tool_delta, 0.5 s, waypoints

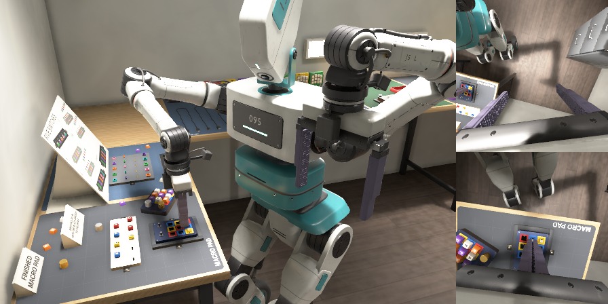R -135 657 906, 3 100 -2, 27 -3 -96, 3. L 182 366 580, 0 100 0, 65 0 -76, 128. Base. Camera 1492, 0 43 90, 100 1 0

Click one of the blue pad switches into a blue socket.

R502501510503497500497 L499500500 B500500499
